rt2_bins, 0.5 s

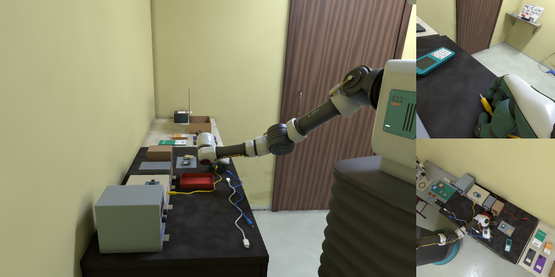R 287 -697 -2, 6 -37 -93, -99 -16 1, 18, tips 16 24 106, 17 70 107, 7 44 74, -10 40 66, -21 39 60. Base. Camera 726 472 538, -31 -91 -30, -95 32 1

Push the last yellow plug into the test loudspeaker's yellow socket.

0 127 128 127 128 128 128 223 128 131 128 128 124 128 128 128 128 128 128 128 128 128 128 128 128 128
